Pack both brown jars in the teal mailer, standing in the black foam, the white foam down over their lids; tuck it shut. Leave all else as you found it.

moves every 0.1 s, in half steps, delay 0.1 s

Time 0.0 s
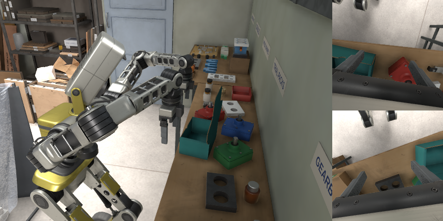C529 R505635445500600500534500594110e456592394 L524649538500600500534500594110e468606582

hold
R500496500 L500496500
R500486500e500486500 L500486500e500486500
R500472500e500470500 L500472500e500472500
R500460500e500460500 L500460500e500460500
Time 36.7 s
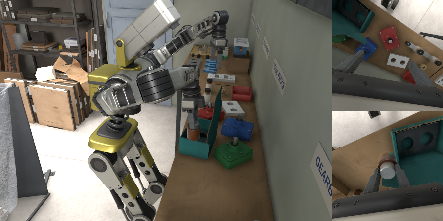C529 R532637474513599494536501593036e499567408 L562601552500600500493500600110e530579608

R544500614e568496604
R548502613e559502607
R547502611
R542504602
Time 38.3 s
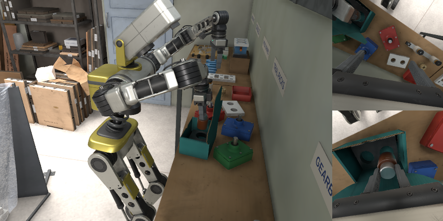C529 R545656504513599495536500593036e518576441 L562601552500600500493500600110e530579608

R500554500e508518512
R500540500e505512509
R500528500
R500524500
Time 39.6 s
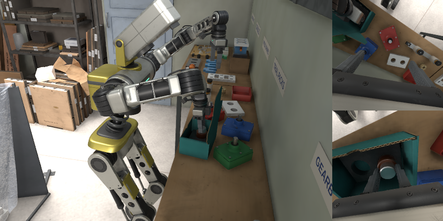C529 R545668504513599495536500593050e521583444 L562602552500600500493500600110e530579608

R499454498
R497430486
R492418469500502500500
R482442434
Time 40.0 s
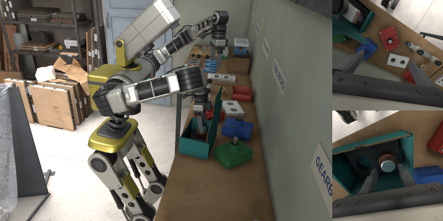C529 R544654501513599495536500593050e518575439 L562601552500600500493500600110e530579608

R474476401500504500500e463474409
R470496385500506500500e454482399
R470500384498506501500e448490399
R470500385499506503500e440498402
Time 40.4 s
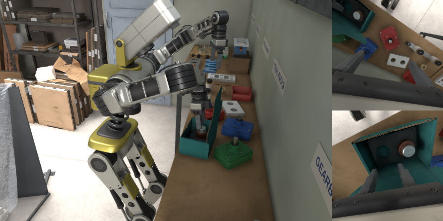C529 R538651478513599495540500592050e508571417 L562601552500600500493500600110e530579608

R470500385500506500500e430502403
R472502383500506500500e423510408
R475500382498508501500e417516414
R482500382498512501500e414524425
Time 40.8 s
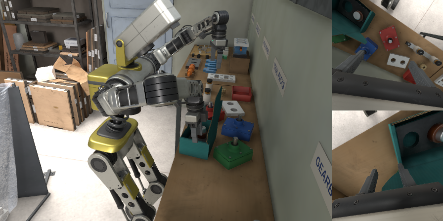C529 R533651456513599495543499590050e491573396 L562601552500600500493500600110e530579608

R491500383498514501500e413526436
R513500386499518503500e432526453
R537500389498522501509e454522469
R551502393498520501500e475518483
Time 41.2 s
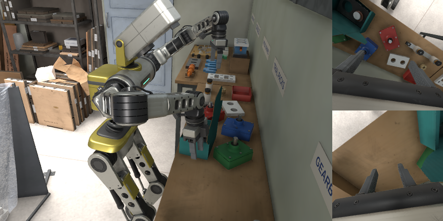C529 R533651430512599493554499584050e475579385 L562601552500600500493500600110e530579608

R558502394498518501500e493514492
R563500397500518500500e506512498
R566500400500516500500
R567500402497514499500
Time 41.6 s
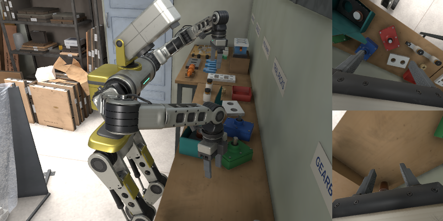C529 R546651407510599492565500576059e476582384 L562601552500600500493500600110e530579608

R567498402497514499500
R568498401499514498500
R568500401499514498500
R563510410499514498500
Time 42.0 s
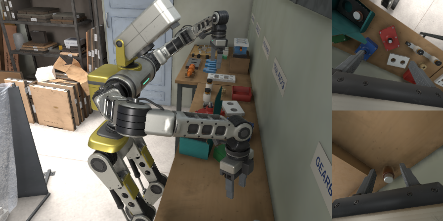C529 R561651383509599490574500568059e485586388 L562601552500600500493500600110e530579608

R556518422498512501500
R539530451498508501500
R518538484
R506528500
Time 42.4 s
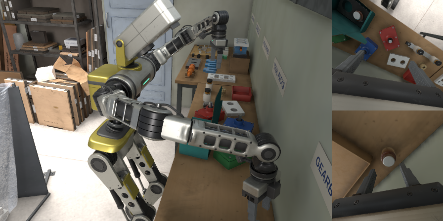C529 R569656371508599489578501563059e495592393 L562601552500600500493500600110e530579608

R503510501499500498500
hold
hold
R501520502500500500489
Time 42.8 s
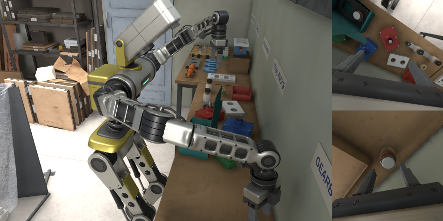C529 R569659371508599489578500563059e495593393 L562601552500600500493500600110e530579608

R501538502
R501546502
R503540501e506512504
R500524500
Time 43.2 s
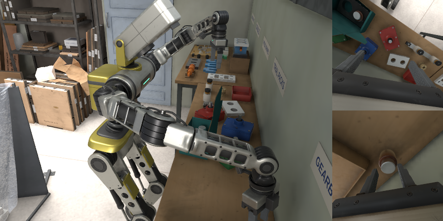C529 R569666372508599489578500563048e496597393 L562601552500600500493500600110e530579608

R500508500
hold
R500500500500500500460
R500500500500500500460
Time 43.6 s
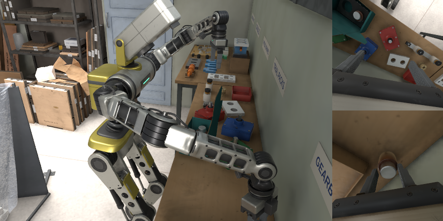C529 R570668372508599489578500563048e497597393 L562601552500600500493500600110e530579608

R500500500500500500463
hold
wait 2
R500478500 L512516511500500500460
R500452500 L527534523500500500460e490510514
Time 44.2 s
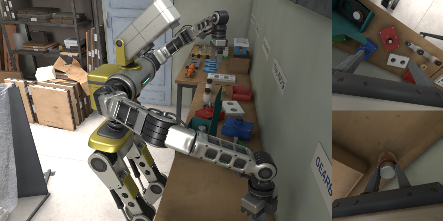C529 R569668372508599489578500563036e496596393 L562602552500600500493500600108e529580608

R500420500 L545556540500500500476e487518519
R499396503 L559574552e489532523
R494386513 L566586558500502500500
R484394528500498500500 L568588560
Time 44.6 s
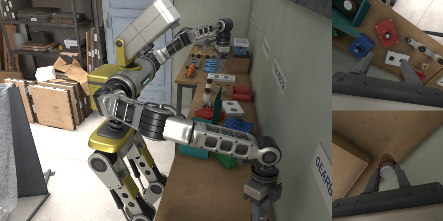C529 R569646373509599489578500563036e494587393 L575618563499600500494500600069e527586612

R466432556 L566584558
R449472582 L563582555
R441494595500498500500e444472478 L564584554501502497500
R439500602e451474485 L568586558
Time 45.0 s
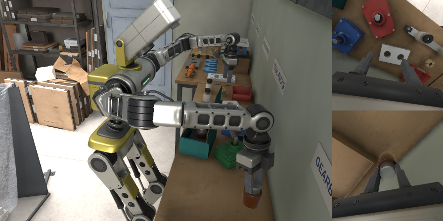C529 R559637388509599488577500564036e482579389 L589636575499600500495500600069e529592613

R437502607503498501500 L562590553
R437502607503496501500 L552596542
R437500607503494501500 L534598527
R437500607501492502500 L517598513
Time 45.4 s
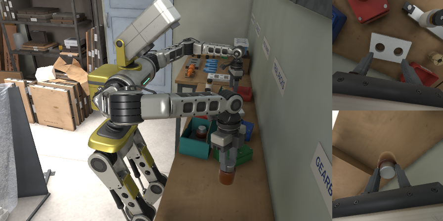C529 R547637409510599489575500566036e475576387 L599654584499600500495500600069e532598610

R437502607501488502500e499480509 L508584504
R439502609502482499500e508476516 L502562499
R447500613502474499500e520474523 L499534498
R457500618501468502500e539472534 L499512498
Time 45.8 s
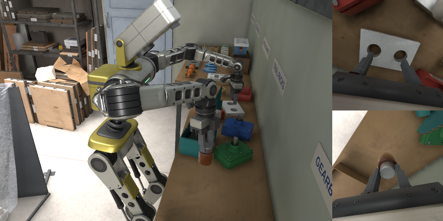C529 R533637435511599490565500576036e476571390 L600671585500600500495500600069e534602609

R477500621501470502500e561470549
R497502623503472501500e575470566
R514502624503476501500e581474580
R526502624503478501500e583482591
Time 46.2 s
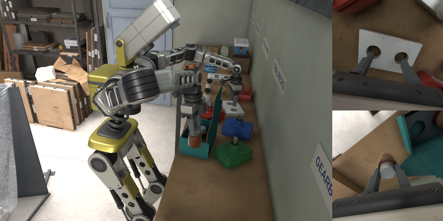C529 R530637458512599492549501587036e491564403 L600671585500600500495500600069e534602609

R532502622502480499500e576490595
R532504616502482499500e567498594
R523516583502488499500 L500500500
R512532542
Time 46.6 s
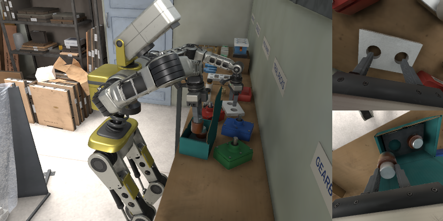C529 R537638484513599494536501593036e505563422 L600671585500600500495500600069e534602609

R505526515503498501500
R502510506
hold
hold
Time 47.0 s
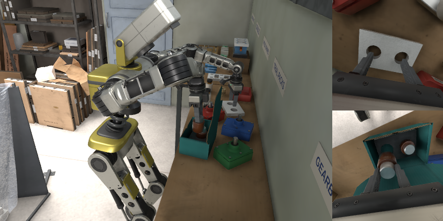C529 R537642486513599495536500593036e507565424 L600671585500600500495500600069e534602609

R500518500
R502538499
R502558499
R501570502
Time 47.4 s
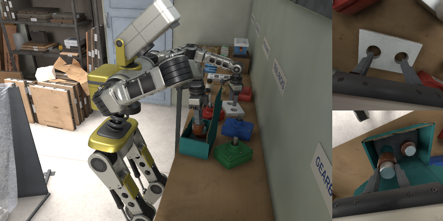C529 R538649486513599495536500593036e510568425 L600671585500600500495500600069e534602609

R500566500e518522515
R500554500e515520512
R500540500e511518509
R500530500
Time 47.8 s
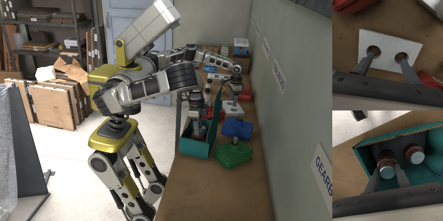C529 R538661486512599495536500593036e514573427 L600671585500600500495500600069e534603609

R500524500
R500524500
R500524500
R500520500
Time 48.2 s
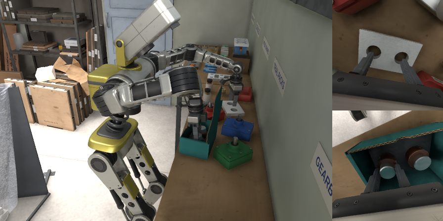C529 R538667486513599495536500593036e515576428 L600671585500600500495500600069e534603609

R500512500
hold
hold
R500506500500500500514 L503518501500502500497
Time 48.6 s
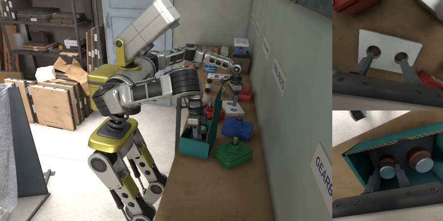C529 R538668486513599495536500593036e515576428 L600672585500600500495500600069e534603609

R500498500 L503534501500502500496
R500482500 L501538502
R500464500 L501532502500500500497
R500444500 L500520500
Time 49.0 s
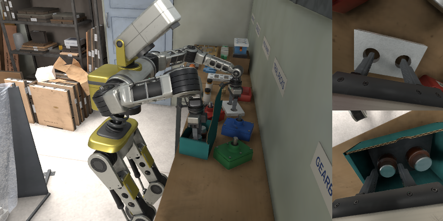C529 R538664486513599495536500593050e514575427 L601679586500600500496500600062e535605608

R500432500 L500508500500500500497
R500440500
R500458500 L500498500500500500497
R500478500
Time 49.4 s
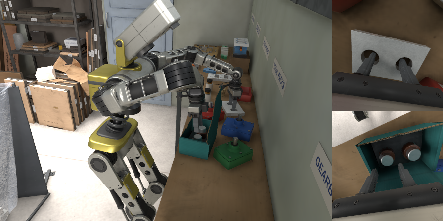C529 R538652486513599495535500593050e510569425 L601680586500600500496500600056e535605608

L500500500500500500497
hold
L500500500500500500497
hold
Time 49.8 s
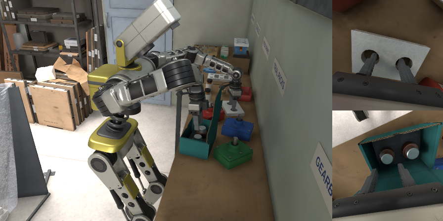C529 R538651486513599495536500593050e510569425 L601680586500600500496500600050e535605608

L500500500500500500497
hold
hold
hold
R489494487504510501500 L503478497
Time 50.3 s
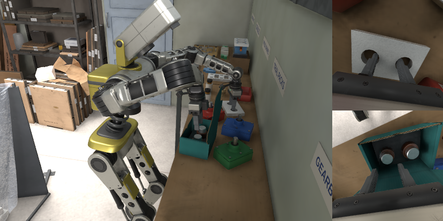C529 R537651485512599495536500593050e510569425 L601679586500600500496500600047e535605608

R475488470509522503500e474488460 L506452494
R459480453515536508500e455486435 L515422480
R448476439520550510500e438492413 L520400472
R448474431525556511500 L506386473
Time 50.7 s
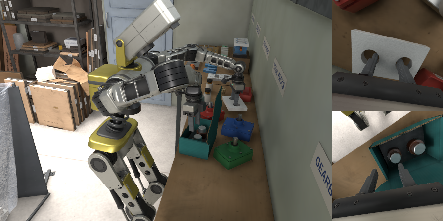C529 R528646474507600505563491577050e501567411 L604661581500600500496500600047e536600607

R449472430525558511500 L477390480
R459472434525560511500 L435422475500502500500
R470472436523560513500 L401458463500504500500e447486549
R487474437523560513500 L386480456501506502500
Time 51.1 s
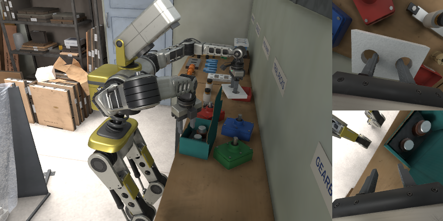C529 R521641461505598520589487544050e480571391 L591646576501600500497500600047e529595613

R501474439525560511497e414534451 L384488448499508503500
R509474432525560511500e415538459 L387494439499516503500
R512470422525558511500e417544464 L394498428498522501500
R511470414523556511497 L410506412501526502500
